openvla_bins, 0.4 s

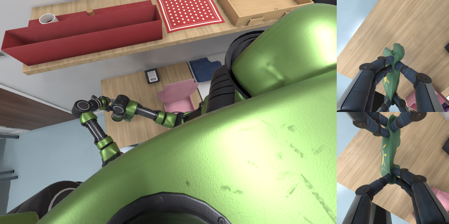R -316 15 793, -16 -2 99, 54 -84 7, 0, tips 0 -7 144, 12 6 148, -12 7 148. L -404 -39 811, 1 14 99, 62 -78 10, 0, tips 0 12 146, 12 -6 148, -12 -4 148. Base. Camera 1770, 0 -31 -95

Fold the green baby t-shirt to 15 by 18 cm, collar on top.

119 139 127 124 121 160 0 128 128 128 128 128 128 128 128 128 127 130 130 126 123 159 0 128 128 128 128 128 128 128 128 128 128 128 128
